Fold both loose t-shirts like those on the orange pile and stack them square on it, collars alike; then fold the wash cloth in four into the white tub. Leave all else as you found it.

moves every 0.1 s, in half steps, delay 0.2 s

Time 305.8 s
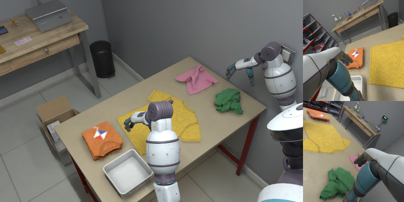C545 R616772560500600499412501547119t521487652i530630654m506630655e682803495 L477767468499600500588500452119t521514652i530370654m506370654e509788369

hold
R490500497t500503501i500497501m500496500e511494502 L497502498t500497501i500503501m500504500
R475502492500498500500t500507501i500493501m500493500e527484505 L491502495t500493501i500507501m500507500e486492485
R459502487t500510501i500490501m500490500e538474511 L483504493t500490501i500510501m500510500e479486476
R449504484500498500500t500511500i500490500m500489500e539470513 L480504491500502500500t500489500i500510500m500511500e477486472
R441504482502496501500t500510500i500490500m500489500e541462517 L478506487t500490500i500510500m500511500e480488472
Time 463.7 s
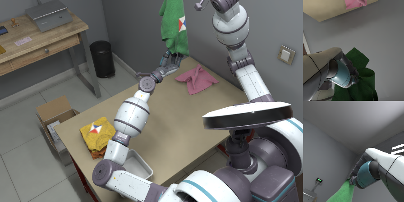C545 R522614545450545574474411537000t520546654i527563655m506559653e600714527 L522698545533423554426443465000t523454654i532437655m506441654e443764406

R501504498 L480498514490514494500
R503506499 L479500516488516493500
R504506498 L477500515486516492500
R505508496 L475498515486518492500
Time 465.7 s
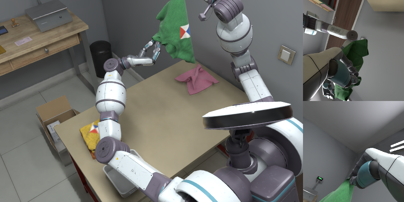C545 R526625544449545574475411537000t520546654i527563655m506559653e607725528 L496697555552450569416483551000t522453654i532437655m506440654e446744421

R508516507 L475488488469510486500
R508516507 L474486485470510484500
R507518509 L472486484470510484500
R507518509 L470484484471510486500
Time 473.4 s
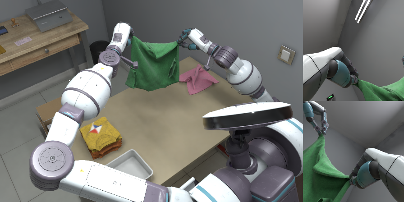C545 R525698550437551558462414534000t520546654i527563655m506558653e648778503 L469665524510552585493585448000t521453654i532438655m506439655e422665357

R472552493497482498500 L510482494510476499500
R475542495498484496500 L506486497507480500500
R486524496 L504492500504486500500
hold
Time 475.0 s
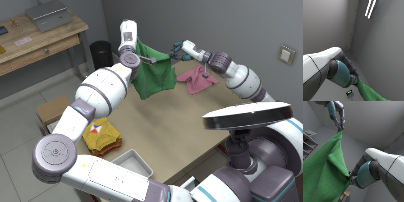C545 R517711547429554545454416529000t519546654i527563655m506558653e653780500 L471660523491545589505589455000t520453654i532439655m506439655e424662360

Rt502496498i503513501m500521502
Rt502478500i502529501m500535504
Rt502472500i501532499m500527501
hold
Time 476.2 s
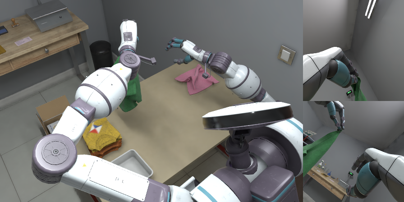C545 R517711547429554545454416529057t522519653i530596654m505596654e653780500 L471660523491545589505589455000t520453654i532439655m506439655e424662360

R511506502
R521512503
R530518504
R537522503 L501498498
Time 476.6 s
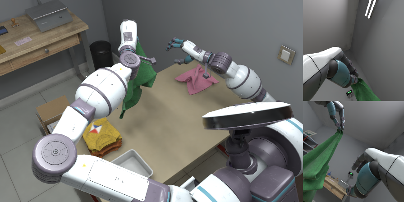C545 R519713547429554545454416529057t522519653i530596654m505596654e656780499 L471660523491545589505589455000t520453654i532439655m506439655e424662360

R540524503
R539524504
R535522504
R526516504
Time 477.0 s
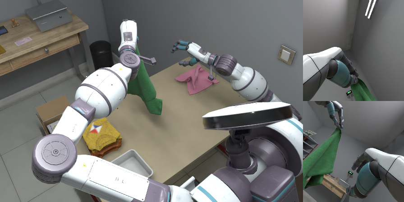C545 R526717548429554545455416529057t522519653i530596654m505596654e666780493 L471660523491545589505589455000t520453654i532439655m506439655e424662360

R517512503
R508506502
hold
R500500500
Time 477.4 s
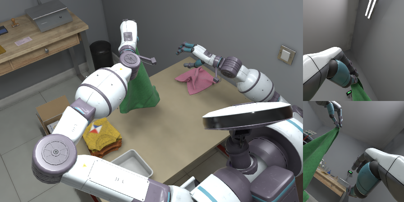C545 R531720549429554545454416529057t522519653i530596654m505596654e671779490 L471660523491545589505589455000t520453654i532439655m506439655e424662360

hold
hold
hold
hold
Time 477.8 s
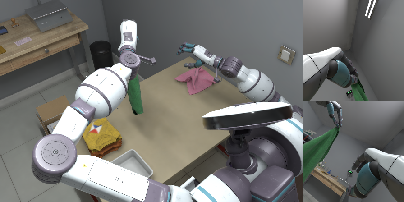C545 R531720549429554545454416529057t522519653i530596654m505596654e671779490 L471660523491545589505589455000t520453654i532439655m506439655e424662360

hold
hold
hold
hold
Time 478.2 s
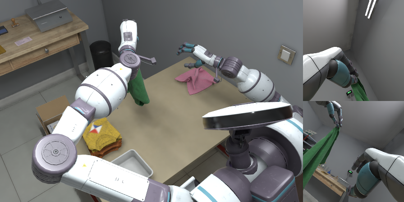C545 R531720549429554545454416529057t522519653i530596654m505596654e671779490 L471660523491545589505589455000t520453654i532439655m506439655e424662360

hold
hold
hold
hold
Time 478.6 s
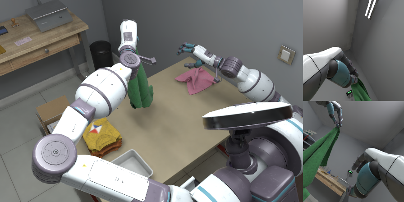C545 R531720549429554545454416529057t522519653i530596654m505596654e671779490 L471660523491545589505589455000t520453654i532439655m506439655e424662360

L500500500
hold
hold
hold
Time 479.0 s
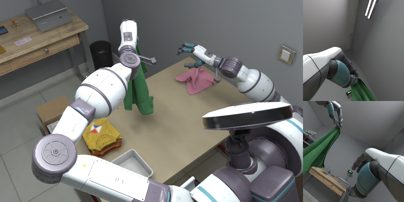C545 R531720549429554545454416529057t522519653i530596654m505596654e671779490 L471660523491545589505589455000t520453654i532439655m506439655e424662360

hold
hold
hold
hold
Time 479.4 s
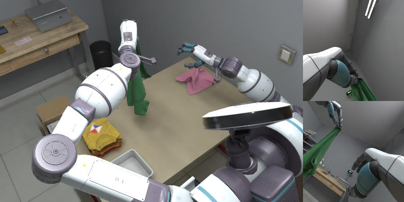C545 R531720549429554545454416529057t522519653i530596654m505596654e671779490 L471660523491545589505589455000t520453654i532439655m506439655e424662360

hold
hold
hold
hold
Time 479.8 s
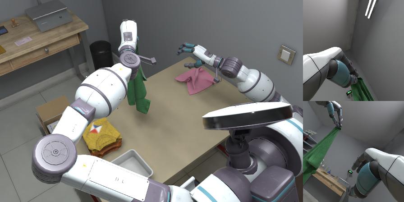C545 R531720549429554545454416529057t522519653i530596654m505596654e671779490 L471660523491545589505589455000t520453654i532439655m506439655e424662360

hold
hold
hold
hold
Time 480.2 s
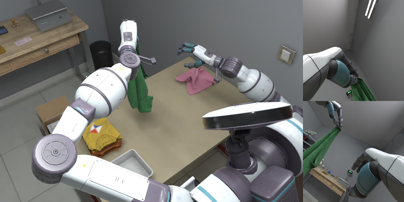C545 R531720549429554545454416529057t522519653i530596654m505596654e671779490 L471660523491545589505589455000t520453654i532439655m506439655e424662360

hold
hold
hold
hold
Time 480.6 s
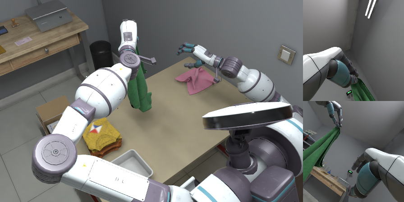C545 R531720549429554545454416529057t522519653i530596654m505596654e671779490 L471660523491545589505589455000t520453654i532439655m506439655e424662360

hold
hold
hold
hold
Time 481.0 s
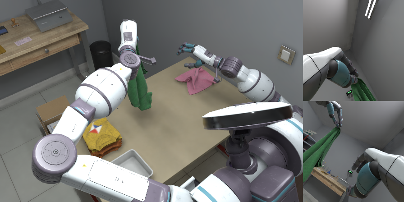C545 R531720549429554545454416529057t522519653i530596654m505596654e671779490 L471660523491545589505589455000t520453654i532439655m506439655e424662360

hold
hold
hold
hold
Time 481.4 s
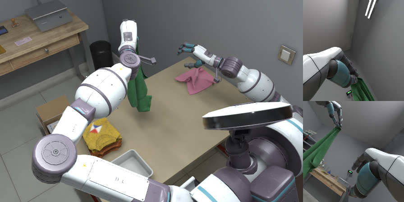C545 R531720549429554545454416529057t522519653i530596654m505596654e671779490 L471660523491545589505589455000t520453654i532439655m506439655e424662360

hold
hold
hold
hold
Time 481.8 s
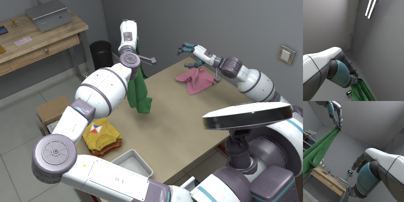C545 R531720549429554545454416529057t522519653i530596654m505596654e671779490 L471660523491545589505589455000t520453654i532439655m506439655e424662360

hold
hold
hold
hold
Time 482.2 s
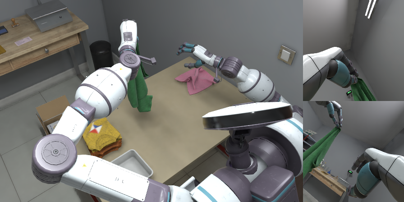C545 R531720549429554545454416529057t522519653i530596654m505596654e671779490 L471660523491545589505589455000t520453654i532439655m506438655e424662360

hold
hold
hold
hold
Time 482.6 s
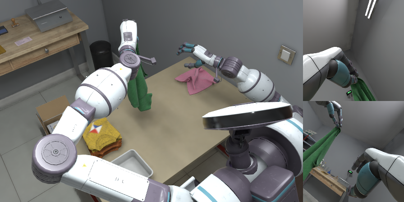C545 R531720549429554545454416529057t522519653i530596654m505596654e671779490 L471660523491545589505589455000t520453654i532439654m506438655e424662360

hold
hold
hold
hold
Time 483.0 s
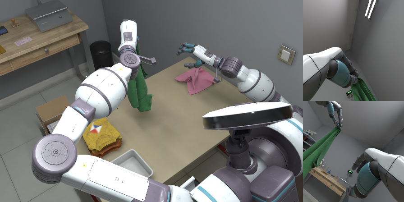C545 R531720549429554545454416529057t522519653i530596654m505596654e671779490 L471660523491545589505589455000t520453654i532439654m506438655e424662360

hold
hold
hold
hold
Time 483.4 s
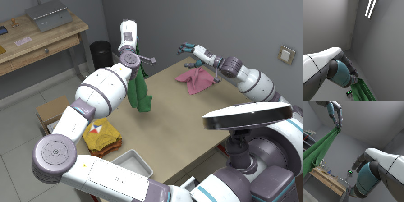C545 R531720549429554545454416529057t522519653i530596654m505596654e671779490 L471660523491545589505589455000t520453654i532439655m506438655e424662360

hold
hold
hold
hold
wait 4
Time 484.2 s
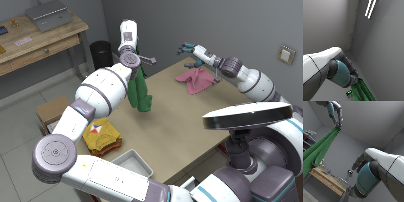C545 R531720549429554545454416529057t522519653i530596654m505596654e671779490 L471660523491545589505589455000t520453654i532439654m506438655e424662360

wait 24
R500500496495502504500t500501500
R499500490491504511500i500499500m500499500
R496502486486504515500
R493502484484506519500
R491502481481508521500
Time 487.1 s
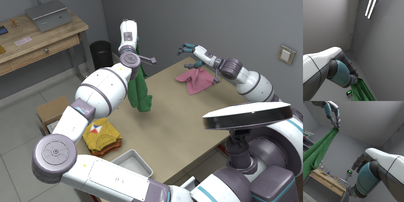C545 R531720547427552544460415535055t522520653i530596654m505596654e667786487 L471660523491545589505589455000t520453654i532439654m506438655e424662360

R488504477480508523500
R485504477480508523500
R482504475481508524500
R479504476481508524500
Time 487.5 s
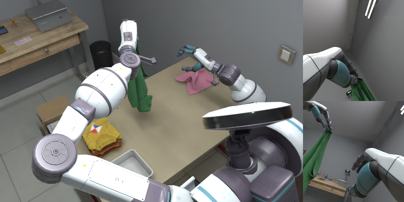C545 R528720542421546541476416549055t522520653i530596654m505595654e651802480 L471660523491545589505589455000t520453654i532439654m506438655e424662360

R477506475480508523500
R476506474480508523500
R473506475480508523500
R471506474480506523500
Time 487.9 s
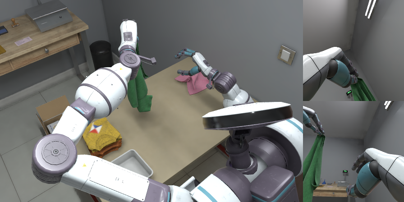C545 R524721537416537539493421561055t522520653i530596654m505595654e631816470 L471660523491545589505589455000t520453654i532439654m506438655e424662360

R470506473480508523500e397540435
R468508472479508525500e411532438
R466506471479508525500e427524443
R467508474480508523500e437518449
